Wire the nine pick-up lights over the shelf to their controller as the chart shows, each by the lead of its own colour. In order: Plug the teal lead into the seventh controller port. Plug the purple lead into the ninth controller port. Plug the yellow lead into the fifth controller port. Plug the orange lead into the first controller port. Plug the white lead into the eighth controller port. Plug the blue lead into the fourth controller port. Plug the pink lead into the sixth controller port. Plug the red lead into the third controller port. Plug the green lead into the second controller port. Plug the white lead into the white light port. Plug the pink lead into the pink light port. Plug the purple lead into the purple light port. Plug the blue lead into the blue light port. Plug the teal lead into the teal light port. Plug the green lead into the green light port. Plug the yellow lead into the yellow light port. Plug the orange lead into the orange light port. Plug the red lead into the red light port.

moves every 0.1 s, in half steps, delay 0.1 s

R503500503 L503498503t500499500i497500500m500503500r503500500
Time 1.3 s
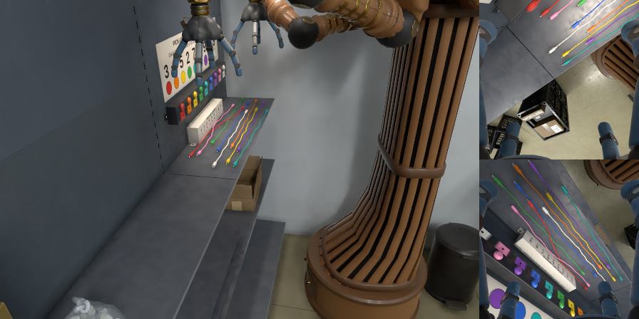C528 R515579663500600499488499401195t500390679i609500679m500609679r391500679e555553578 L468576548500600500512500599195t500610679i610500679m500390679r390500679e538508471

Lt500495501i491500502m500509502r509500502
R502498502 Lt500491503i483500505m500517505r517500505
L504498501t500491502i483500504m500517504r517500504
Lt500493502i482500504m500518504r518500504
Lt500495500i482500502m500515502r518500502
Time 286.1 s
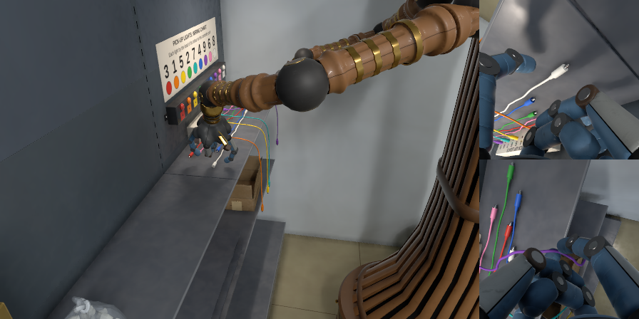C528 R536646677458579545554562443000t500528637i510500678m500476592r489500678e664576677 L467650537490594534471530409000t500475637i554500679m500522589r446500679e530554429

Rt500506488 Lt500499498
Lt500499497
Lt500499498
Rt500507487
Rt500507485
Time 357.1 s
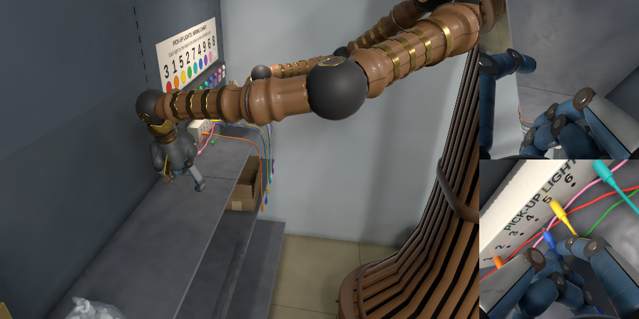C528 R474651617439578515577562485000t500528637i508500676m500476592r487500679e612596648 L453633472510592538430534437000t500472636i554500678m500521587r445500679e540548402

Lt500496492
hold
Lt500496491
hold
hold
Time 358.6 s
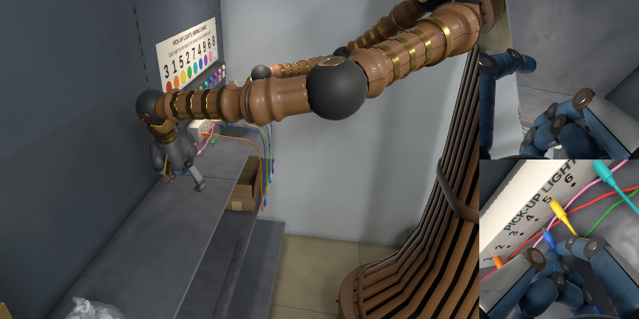C528 R474651617439578515577562485000t500527637i508500676m500476593r487500679e612596648 L453633472510592538430534437000t500471636i554500678m500521587r445500679e540548402

hold
hold
hold
Lt500496492
hold
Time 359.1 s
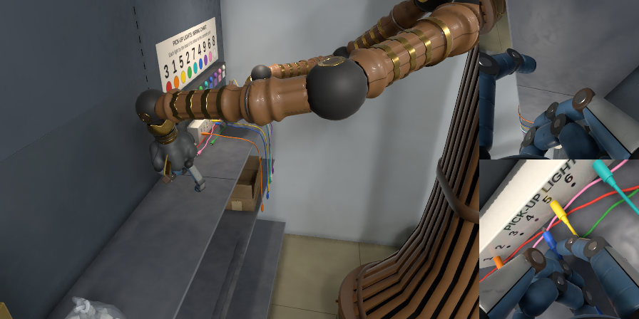C528 R474651617439578515577562485000t500527637i508500676m500476592r487500679e612596648 L453633472510592538430534437000t500471636i554500678m500521587r445500679e540548402

Lt500496491
hold
hold
hold
Lt500496492
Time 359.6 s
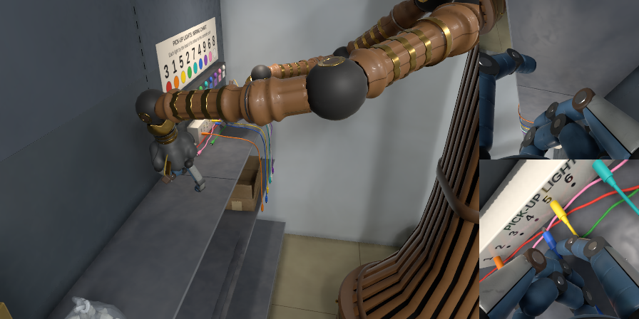C528 R474651617439578515577562485000t500527637i508500676m500476593r487500679e612596648 L453633472510592538430534437000t500472636i554500678m500521587r445500679e540548402

hold
Lt500496491
hold
hold
hold
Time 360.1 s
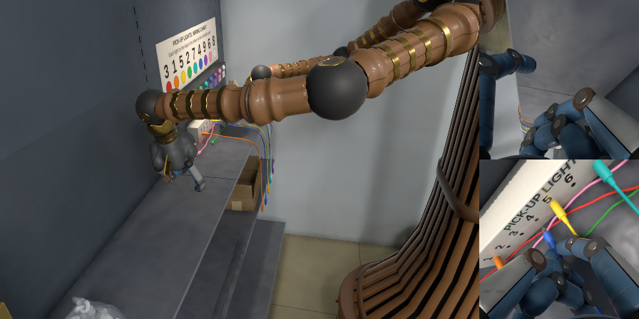C528 R474651617439578515577562485000t500527637i508500676m500476593r487500679e612596648 L453633472510592538430534437000t500472636i554500678m500521587r445500679e540548402

Lt500496492
hold
Lt500496491
hold
hold
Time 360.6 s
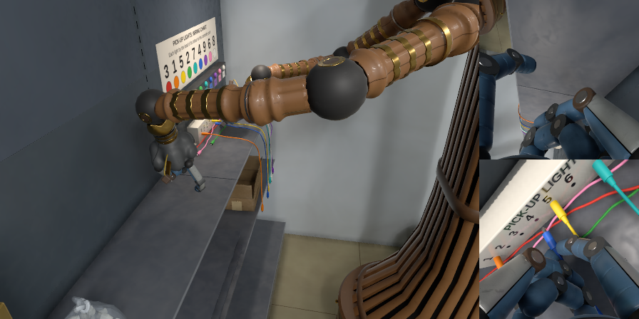C528 R474651617439578515577562485000t500527637i508500676m500476592r487500679e612596648 L453633472510592538430534437000t500471636i554500678m500521587r445500679e540548402

Lm500500504
Lt500496492m500500504
hold
Lt500496491
hold
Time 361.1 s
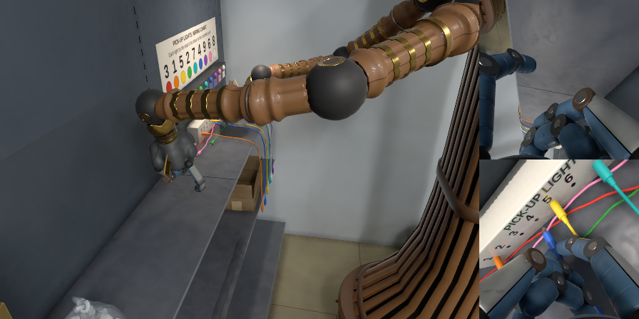C528 R474651617439578515577562485000t500527637i508500676m500476593r487500679e612596648 L453633472510592538430534437000t500471637i554500678m500521587r445500679e540548402

hold
hold
Lt500496492
hold
Lt500496491
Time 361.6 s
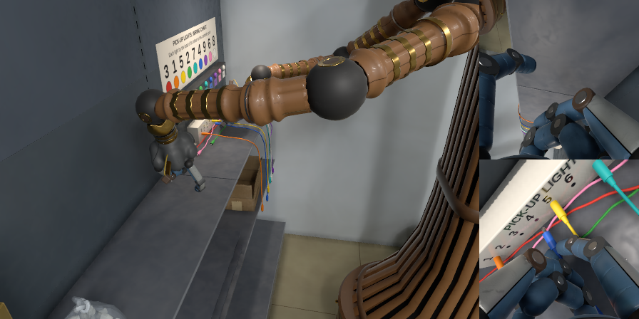C528 R474651617439578515577562485000t500527637i508500676m500476593r487500679e612596648 L453633472510592538430534437000t500471636i554500678m500521587r445500679e540548402

hold
hold
Lt500496492
hold
Lt500496491
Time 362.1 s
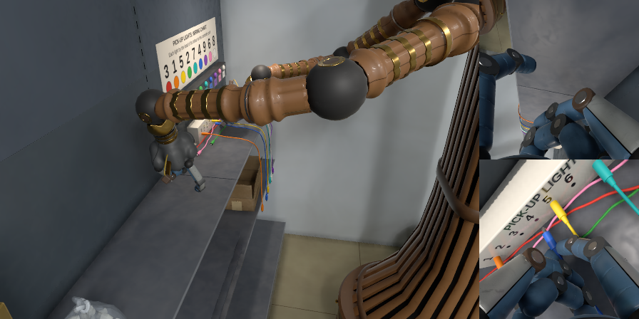C528 R474651617439578515577562485000t500527637i508500676m500476593r487500679e612596648 L453633472510592538430534437000t500471637i554500678m500521587r445500679e540548402

hold
hold
hold
Lt500496492
hold
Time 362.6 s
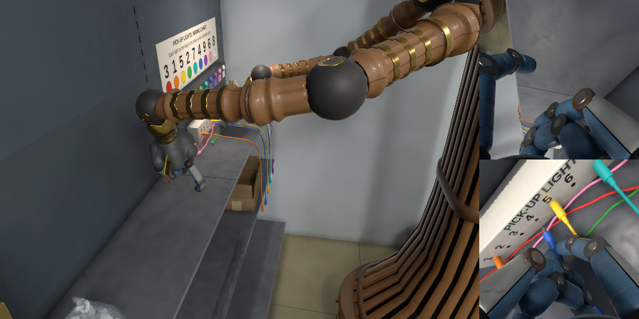C528 R474651617439578515577562485000t500527637i508500676m500476593r487500679e612596648 L453633472510592538430534437000t500471636i554500678m500521587r445500679e540548402

Lt500496491
hold
hold
Lt500496492
hold
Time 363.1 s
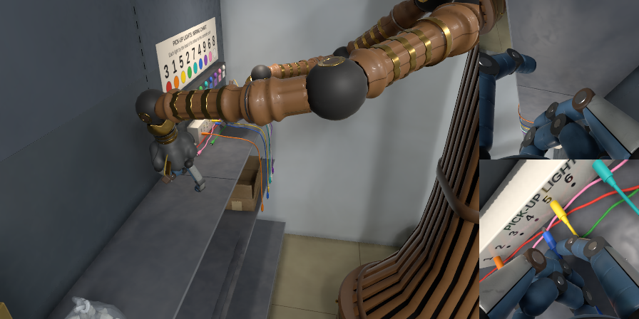C528 R474651617439578515577562485000t500527637i508500676m500476593r487500679e612596648 L453633472510592538430534437000t500471636i554500678m500521587r445500679e540548402

Lt500496491
hold
hold
Lt500496492
hold
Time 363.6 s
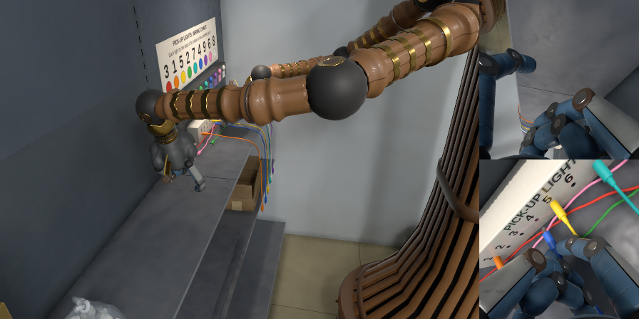C528 R474651617439578515577562485000t500527637i508500676m500476593r487500679e612596648 L453633472510592538430534437000t500471636i554500678m500521587r445500679e540548402

Lt500496491
hold
hold
Lt500496492
hold
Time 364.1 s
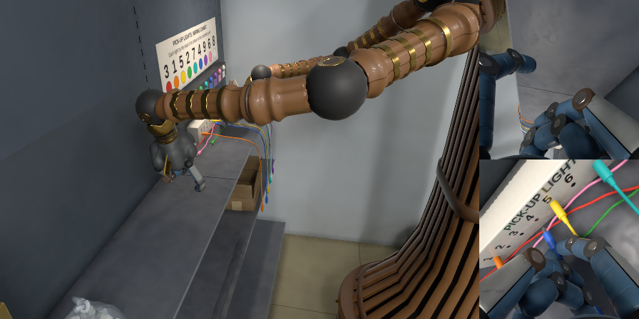C528 R474651617439578515577562485000t500527637i508500676m500476592r487500679e612596648 L453633472510592538430534437000t500471636i554500678m500521587r445500679e540548402

Lt500496491
hold
hold
Lt500496492
hold
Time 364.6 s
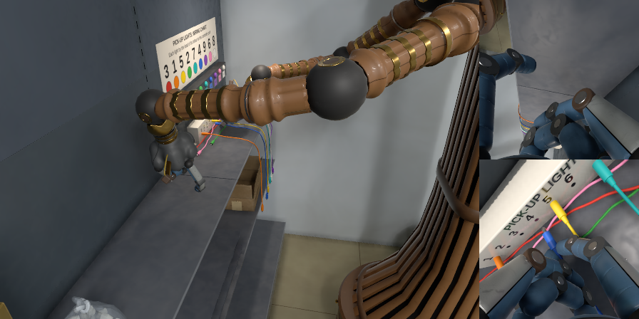C528 R474651617439578515577562485000t500527637i508500676m500476593r487500679e612596648 L453633472510592538430534437000t500471636i554500678m500521587r445500679e540548402

Lt500496491
hold
hold
Lt500496492
hold
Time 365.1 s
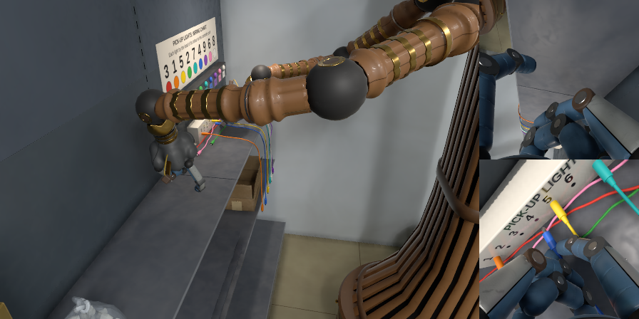C528 R474651617439578515577562485000t500527637i508500676m500476593r487500679e612596648 L453633472510592538430534437000t500471636i554500678m500521587r445500679e540548402

Lt500496491
hold
hold
Lt500496492
hold
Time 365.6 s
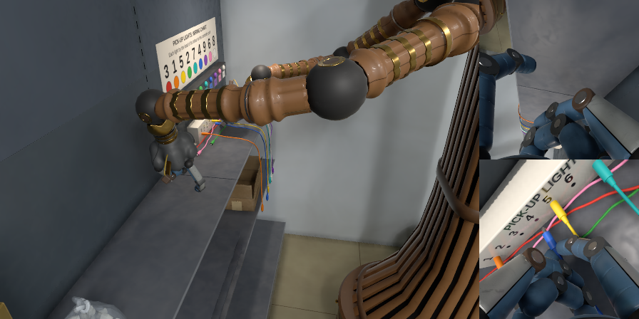C528 R474651617439578515577562485000t500527637i508500676m500476593r487500679e612596648 L453633472510592538430534437000t500471636i554500678m500521587r445500679e540548402

Lt500496491
hold
hold
Lt500496492
hold
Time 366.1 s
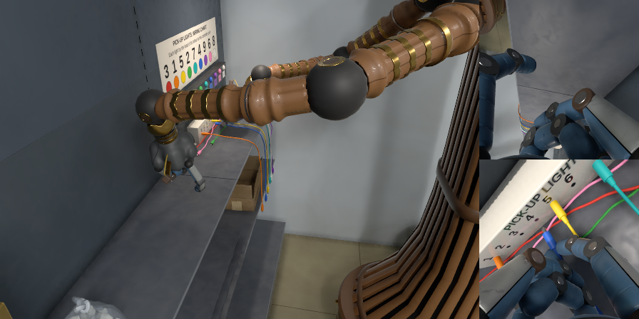C528 R474651617439578515577562485000t500527637i508500676m500476593r487500679e612596648 L453633472510592538430534437000t500471636i554500678m500521587r445500679e540548402

Lt500496491
hold
hold
Lt500496492
hold
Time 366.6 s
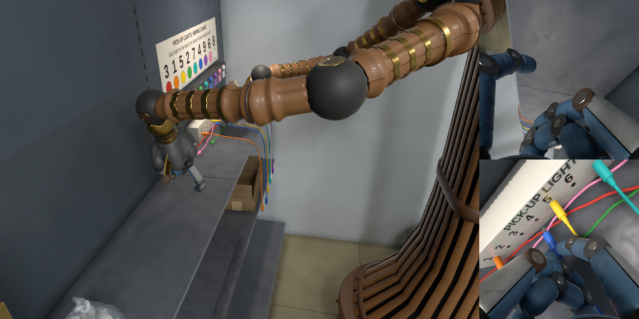C528 R474651617439578515577562485000t500527637i508500676m500476593r487500679e612596648 L453633472510592538430534437000t500471636i554500678m500521587r445500679e540548402

Lt500496491
hold
hold
Lt500496492
hold
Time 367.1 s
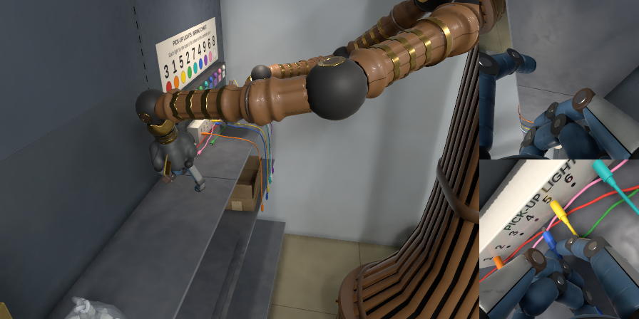C528 R474651617439578515577562485000t500527637i508500676m500476593r487500679e612596648 L453633472510592538430534437000t500471636i554500678m500521587r445500679e540548402

Lt500496491
hold
hold
Lt500496492
hold
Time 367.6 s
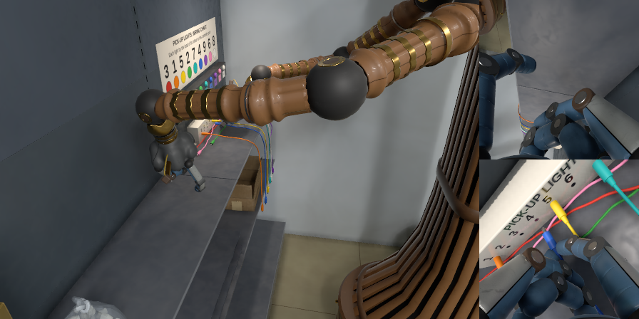C528 R474651617439578515577562485000t500527637i508500676m500476592r487500679e612596648 L453633472510592538430534437000t500471636i554500678m500521587r445500679e540548402

Lt500496491
hold
hold
Lt500496492
hold
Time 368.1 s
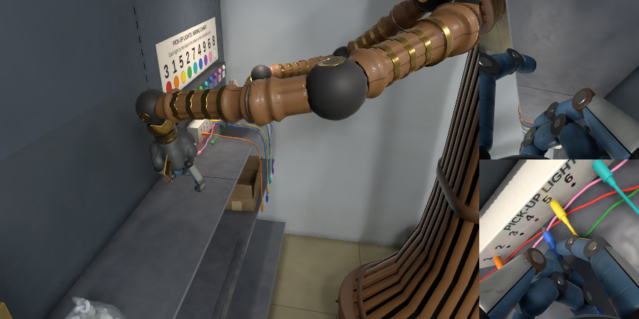C528 R474651617439578515577562485000t500527637i508500676m500476593r487500679e612596648 L453633472510592538430534437000t500471636i554500678m500521587r445500679e540548402

Lt500496491
hold
hold
Lt500496492
hold
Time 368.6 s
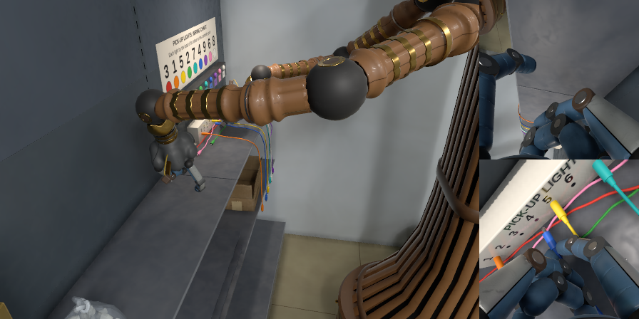C528 R474651617439578515577562485000t500527637i508500676m500476593r487500679e612596648 L453633472510592538430534437000t500471636i554500678m500521587r445500679e540548402

Lt500496491
hold
hold
Lt500496492
hold
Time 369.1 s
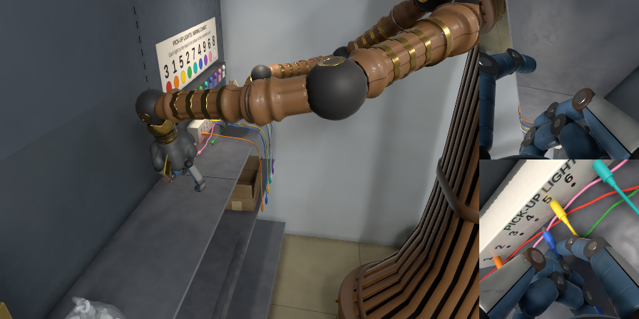C528 R474651617439578515577562485000t500527637i508500676m500476593r487500679e612596648 L453633472510592538430534437000t500471636i554500678m500521587r445500679e540548402

Lt500496491
hold
hold
Lt500496492
hold
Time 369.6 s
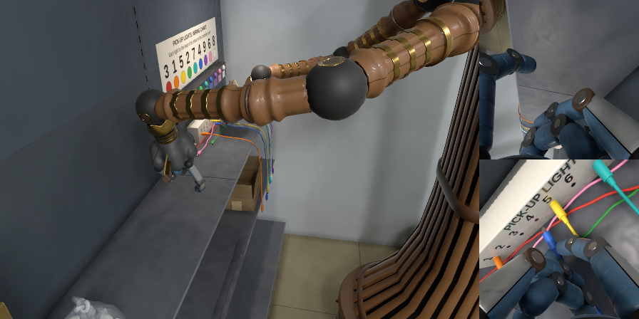C528 R474651617439578515577562485000t500527637i508500676m500476593r487500679e612596648 L453633472510592538430534437000t500471636i554500678m500521587r445500679e540548402

Lt500496491
hold
hold
Lt500496492
hold
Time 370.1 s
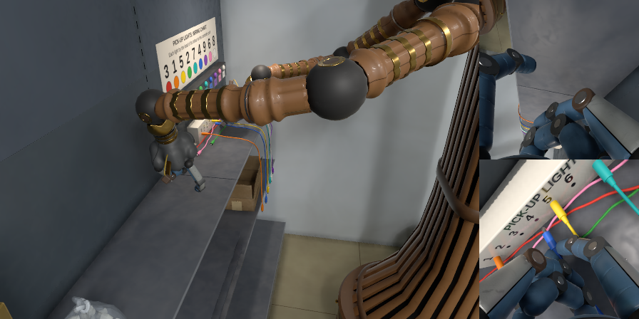C528 R474651617439578515577562485000t500527637i508500676m500476593r487500679e612596648 L453633472510592538430534437000t500471636i554500678m500521587r445500679e540548402

Lt500496491
hold
hold
Lt500496492
hold
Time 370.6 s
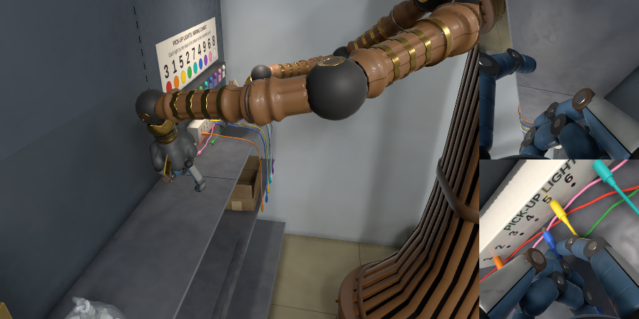C528 R474651617439578515577562485000t500527637i508500676m500476593r487500679e612596648 L453633472510592538430534437000t500471636i554500678m500521587r445500679e540548402

Lt500496491
hold
hold
Lt500496492
hold
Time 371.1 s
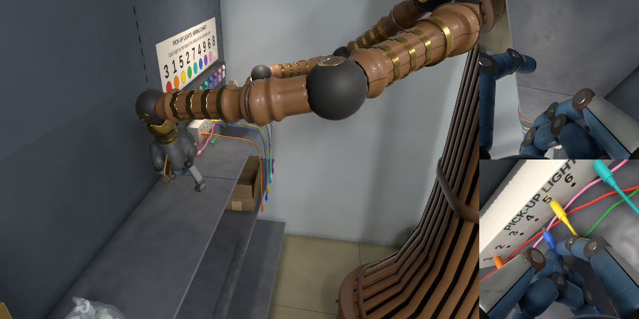C528 R474651617439578515577562485000t500527637i508500676m500476592r487500679e612596648 L453633472510592538430534437000t500471636i554500678m500521587r445500679e540548402

Lt500496491
hold
hold
Lt500496492
hold
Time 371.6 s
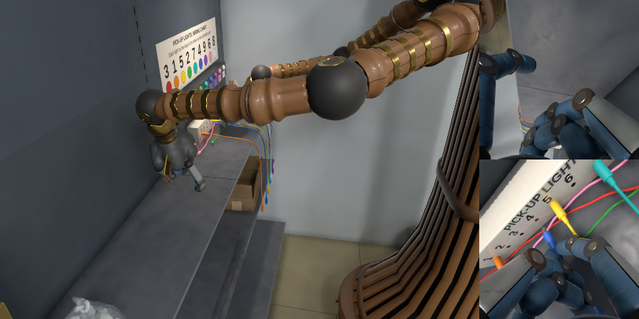C528 R474651617439578515577562485000t500527637i508500676m500476593r487500679e612596648 L453633472510592538430534437000t500471636i554500678m500521587r445500679e540548402

Lt500496491
hold
hold
Lt500496492
hold
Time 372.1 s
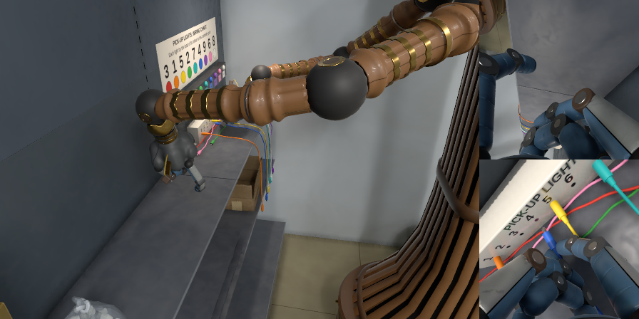C528 R474651617439578515577562485000t500527637i508500676m500476593r487500679e612596648 L453633472510592538430534437000t500471636i554500678m500521587r445500679e540548402

Lt500496491
hold
hold
Lt500496492
hold
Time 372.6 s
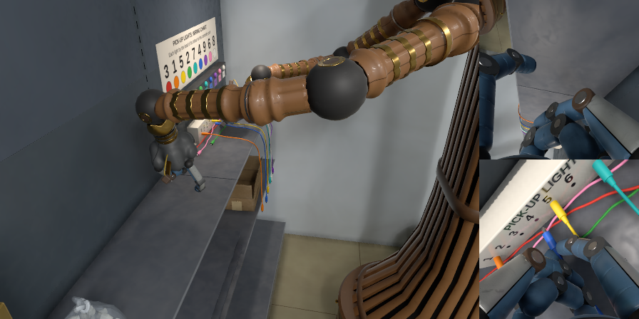C528 R474651617439578515577562485000t500527637i508500676m500476593r487500679e612596648 L453633472510592538430534437000t500471636i554500678m500521587r445500679e540548402

Lt500496491
hold
hold
Lt500496492
hold
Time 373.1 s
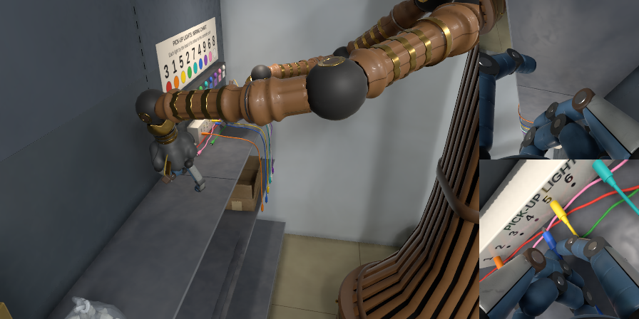C528 R474651617439578515577562485000t500527637i508500676m500476593r487500679e612596648 L453633472510592538430534437000t500471636i554500678m500521587r445500679e540548402

Lt500496491
hold
hold
Lt500496492
R501498502499498498500
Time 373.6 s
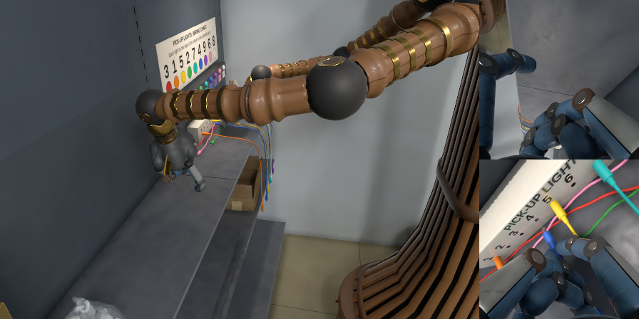C528 R474651617439578515577562485000t500527637i508500676m500476593r487500679e612596648 L453633472510592538430534437000t500471636i554500678m500521587r445500679e540548402

R498498501501496496500 Lt500496491
R494498502502496493500
R493500505502496493500
R493498505502496493500 Lt500496492
R496498501502496493500
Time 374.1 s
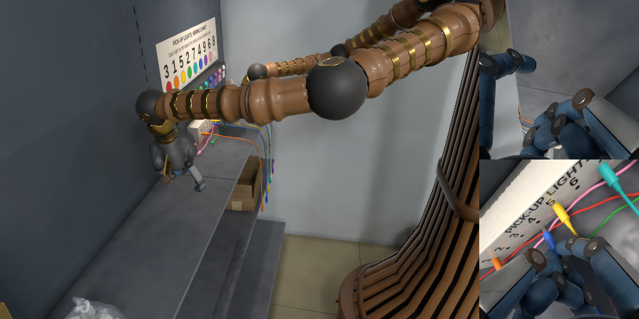C528 R472652617443581514580558489000t500527637i508500676m500476593r487500679e609593649 L453633472510592538430533437000t500471636i554500678m500521587r445500679e540548402

R499498503501496496500 Lt500496491
hold
R503496501
Lt500496492
hold
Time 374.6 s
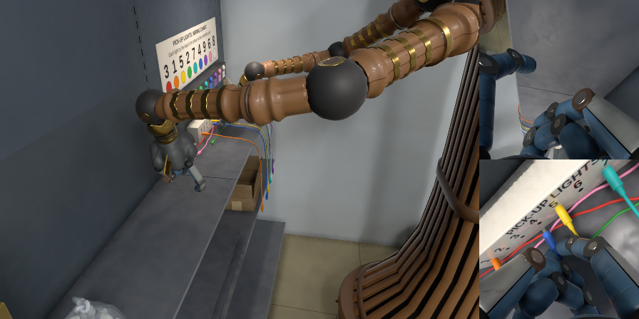C528 R471651617445583513582556491000t500527637i508500676m500476593r487500679e607590649 L453633472510592538430533437000t500471636i554500678m500521587r445500679e540548402

Lt500496491
hold
hold
Lt500496492
hold
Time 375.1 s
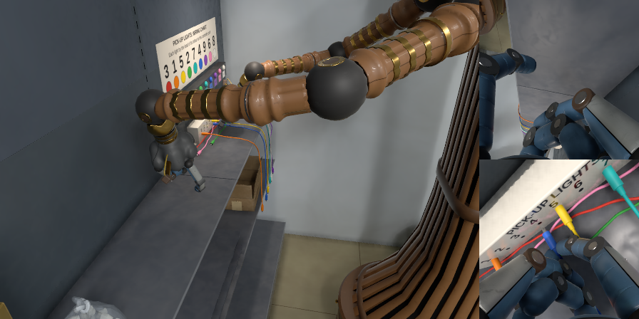C528 R471652617445583513582556491000t500527637i508500676m500476593r487500679e607590649 L453633472510592538430534437000t500471636i554500678m500521587r445500679e540548402

Lt500496491
hold
hold
Lt500496492
hold
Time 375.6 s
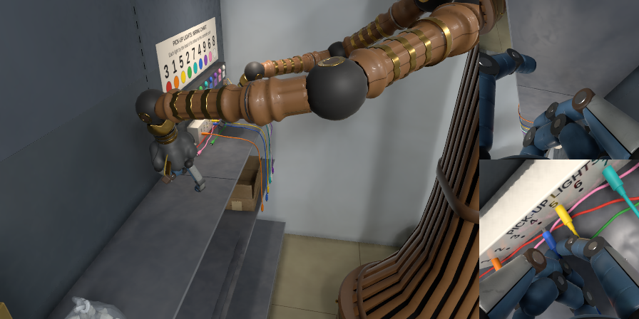C528 R471651617445583513582556491000t500527637i508500676m500476593r487500679e607590649 L453633472510592538430534437000t500471636i554500678m500521587r445500679e540548402

Lt500496491
hold
hold
Lt500496492
hold
